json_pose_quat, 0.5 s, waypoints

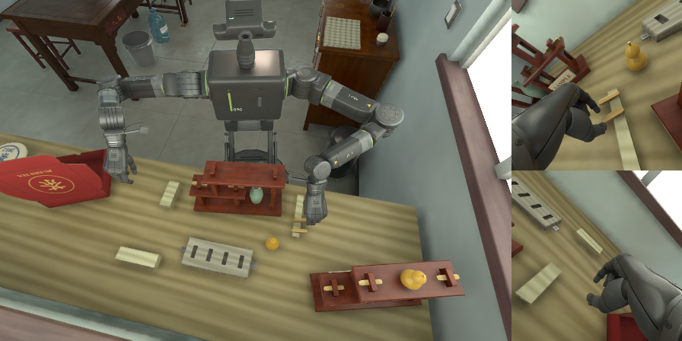R 380 -422 167, 0 0 -100, 100 -7 0, 13, tips 15 27 124, 15 66 125, 6 44 74, -10 40 66, -21 39 60. L 504 220 47, 0 0 -100, -100 -2 0, 11, tips 15 -28 125, 15 -65 126, 7 -43 74, -10 -40 67, -21 -39 59. Base. Camera 827 25 947, -51 0 -86, 2 100 -1
{"right": {"position": [0.380, -0.422, 0.167], "rotation": [0.000, 0.733, 0.680, 0.000], "gripper": 0.013, "thumb": [0.015, 0.027, 0.124], "index": [0.015, 0.066, 0.125], "middle": [0.006, 0.044, 0.074], "ring": [-0.010, 0.040, 0.066], "little": [-0.021, 0.039, 0.060]}, "left": {"position": [0.504, 0.220, 0.047], "rotation": [0.001, -0.713, 0.702, 0.000], "gripper": 0.011, "thumb": [0.015, -0.028, 0.125], "index": [0.015, -0.065, 0.126], "middle": [0.007, -0.043, 0.074], "ring": [-0.010, -0.040, 0.067], "little": [-0.021, -0.039, 0.059]}, "base": [0.000, 0.000, 0.000]}

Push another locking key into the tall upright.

{"right": {"index": [0.016, 0.067, 0.126]}, "left": {"position": [0.505, 0.220, 0.027], "rotation": [0.001, -0.712, 0.702, 0.000], "middle": [0.007, -0.043, 0.073], "ring": [-0.010, -0.039, 0.066]}}
